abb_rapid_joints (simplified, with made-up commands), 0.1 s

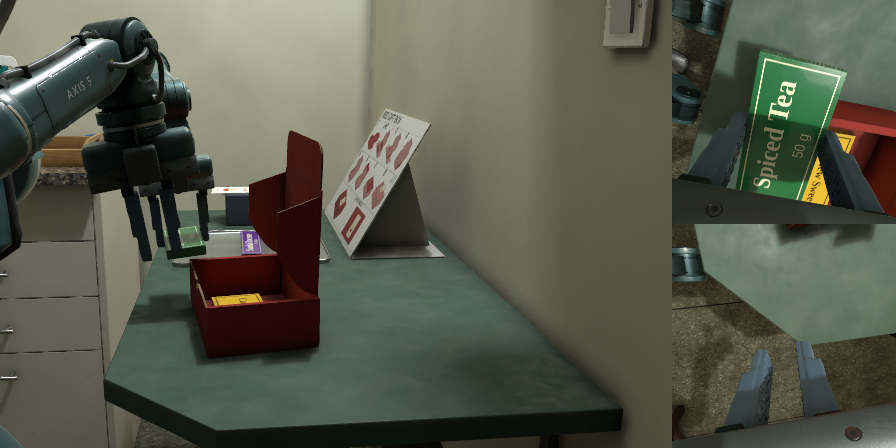R joints 109 57 -77 120 106 -104 -33, 377 -219 983, 16 2 -99, 97 15 16, 21. L joints 126 34 -110 119 -68 79 -4, 374 109 911, 8 3 -100, 98 15 8, 57. Torso joints 244. Base. Camera 467 -985 1185, 13 96 -23, 99 -13 1
T_ROB_R: MoveAbsJ [109.1,57.2,-77.4,120.2,106.1,-103.9,-33.0], v10, fine, tool0;
T_ROB_R: g_MoveTo 21.0;
T_ROB_L: MoveAbsJ [125.9,33.9,-109.9,118.5,-68.0,78.9,-3.6], v10, fine, tool0;
T_ROB_L: g_MoveTo 56.7;
Set_torso [244.1];
Set_base [0.0,0.0,0.0];

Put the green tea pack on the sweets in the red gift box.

T_ROB_R: MoveAbsJ [109.0,57.2,-77.4,120.2,106.1,-103.8,-33.0], v20, fine, tool0;
T_ROB_L: MoveAbsJ [123.0,22.3,-108.8,108.2,-68.3,76.8,-2.2], v500, fine, tool0;
T_ROB_L: g_MoveTo 51.8;
